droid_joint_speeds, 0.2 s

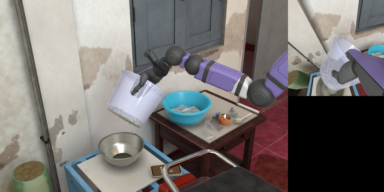R joints -21 25 88 -8 -68 77, 600 295 307, 14 70 -70, 86 -44 -27, 0, tips 15 43 121, 20 59 122, 4 52 122, -12 52 119, -28 64 107. Torso joints 164. Base. Camera -364 983 900, 70 -54 -46, -62 -78 -4

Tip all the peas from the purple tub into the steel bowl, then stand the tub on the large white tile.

[-0.32, 0.19, -0.41, 0.03, 0.33, 0.88, 1.00, 0.000, 0.000, 0.000, 0.004, -0.002, -0.005, 0.000, 0.000, 0.000, 0.000, -0.008, -0.005, 0.000, 0.000, 0.000, 0.000, 0.000, 0.000, 0.00]
